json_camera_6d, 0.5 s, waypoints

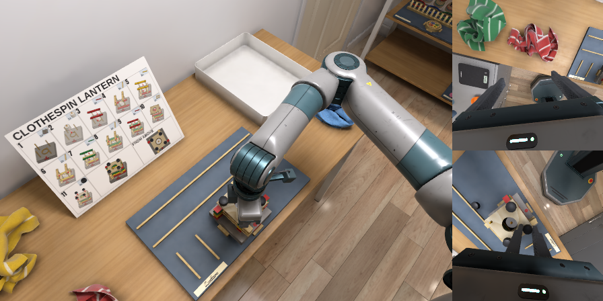R 45 173 820, -2 56 83, 4 83 -56, 25. L -287 367 460, -3 56 83, 37 -77 53, 128. Base. Camera 898, 3 -56 -83
{"right": {"position": [0.045, 0.173, 0.820], "rotation": [0.999, -0.023, 0.043, 0.043, 0.830, -0.556], "gripper": 0.025}, "left": {"position": [-0.287, 0.367, 0.460], "rotation": [-0.929, -0.319, 0.185, 0.368, -0.767, 0.525], "gripper": 0.128}, "base": [0.000, 0.000, 0.000]}

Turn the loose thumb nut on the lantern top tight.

{"right": {"position": [0.045, 0.174, 0.823], "rotation": [0.355, 0.781, -0.514, -0.934, 0.283, -0.216], "gripper": 0.000}, "left": {"position": [-0.287, 0.367, 0.460], "rotation": [-0.929, -0.319, 0.185, 0.368, -0.766, 0.526], "gripper": 0.128}, "base": [0.000, 0.000, 0.000]}
